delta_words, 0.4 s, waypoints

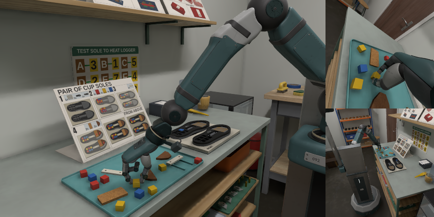R -81 392 650, -1 99 10, -99 0 -14, 6, tips 16 32 124, 15 63 125, 7 44 68. Base. Camera 422, 0 25 97, 100 0 0

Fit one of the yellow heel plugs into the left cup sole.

R right 21 up 44 away 47 cw 5 close 6t501510497i501490497m500500496 B500500500
